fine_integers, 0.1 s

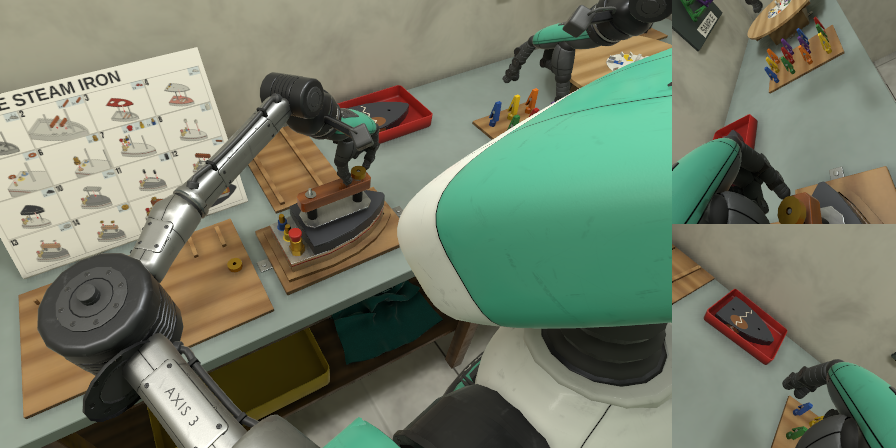R 381 -418 243, 1 -1 -100, 98 -20 1, 96, tips 15 -12 123, 24 106 124, 6 106 125, -10 40 66, -21 39 59. L 503 -137 149, 1 -4 -100, -14 99 -4, 18, tips 16 -24 124, 15 -70 125, 6 -44 72, -10 -40 64, -22 -40 57. Base. Camera 73 240 655, 53 -40 -75, -63 -78 -2
38080,-41814,24258,24318,19773,17,9600,1476,-1232,12260,2381,10613,12410,603,10643,12538,-974,3985,6590,-2114,3871,5936,50266,-13726,14934,-2184,31268,-623,1837,1552,-2352,12444,1531,-7019,12542,620,-4358,7173,-962,-4027,6415,-2196,-3952,5739,0,0,0

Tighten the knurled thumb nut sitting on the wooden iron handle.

38079,-41911,24206,24322,19773,19,9600,1544,-1300,12277,2376,10610,12411,600,10657,12536,-980,3989,6584,-2091,3860,5934,50212,-13835,15042,-8601,30033,-730,1851,1570,-2386,12401,1522,-7038,12506,620,-4350,7372,-965,-4037,6476,-2091,-3924,5848,3,5,2
